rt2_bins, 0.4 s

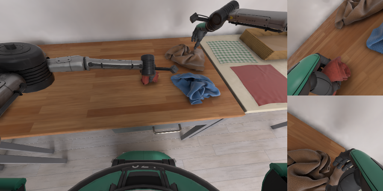R 730 -299 919, 8 -1 -100, 99 -8 9, 50, tips 15 15 125, 21 79 125, 4 79 125, -13 80 122, -28 82 110. L 539 -39 815, 2 1 -100, -100 10 -2, 13, tips 16 -39 122, 21 -66 125, 4 -67 124, -13 -63 122, -28 -65 109. Base. Head 0 49. Camera 138 0 1265, 55 0 -84, 0 -100 0

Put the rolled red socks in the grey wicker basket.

0 128 128 128 128 128 128 122 128 128 128 128 128 128 128 128 128 128 128 128 128 128 128 127 129 143 128 130 128 255 128 128 128 128 128 128 128 128 128 128 128 128 128 128 128 128 128 128 128 128
